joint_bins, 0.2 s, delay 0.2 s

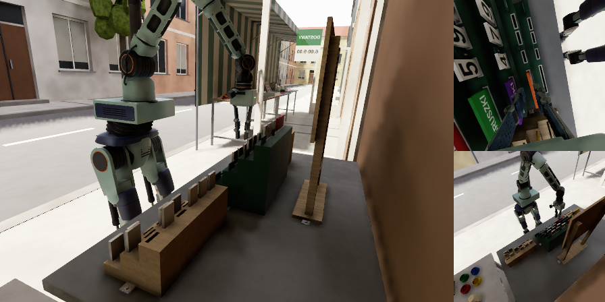R joints 9 34 28 116 -27 36 -51, 458 106 189, 2 0 -100, -100 4 -2, 24. Torso joints 434. Base. Camera 763 -888 422, -33 90 -29, 93 36 4

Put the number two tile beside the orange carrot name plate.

151 125 129 128 132 131 103 45 128 128 128 128
